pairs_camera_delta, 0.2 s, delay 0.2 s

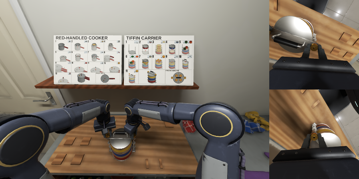R -6 277 587, 0 86 51, -57 42 -70, 26. L -164 275 588, 0 86 51, -96 14 -22, 25. Base. Head 0 31. Camera 723, 0 -86 -51

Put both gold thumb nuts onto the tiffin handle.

R: position x=+0 y=+1 z=+1 rotation rx=-0.1 ry=+44.7 rz=+26.6 grip=-26 | L: position x=+0 y=+1 z=+2 rotation rx=-0.1 ry=+44.5 rz=+26.5 grip=-25 | base forward=+0 left=+0 turn_left=+0.0 | head pan=-0.2 tilt=+0.1
